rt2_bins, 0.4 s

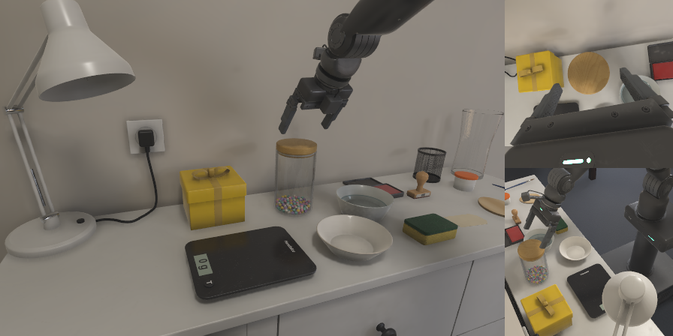R 719 76 229, 57 6 -82, 11 -99 1, 110. Camera 96 428 372, 89 -32 -33, -33 -94 1

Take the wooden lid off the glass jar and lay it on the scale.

0 141 133 105 128 128 128 0
